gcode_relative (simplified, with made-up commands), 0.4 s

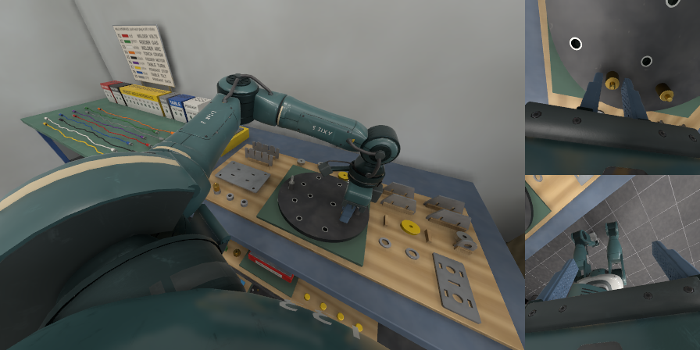R 303 -180 344, 0 0 -100, 0 -100 0, 110. L 450 141 61, 0 0 -100, 94 35 0, 29. Base. Head 49 40. Camera 85 64 443, 50 58 -64, 76 -65 0

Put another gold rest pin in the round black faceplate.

T2 G91 G1 X-28.7 Y49.6 Z45.4 A0.0 B0.0 C0.0 S33.8
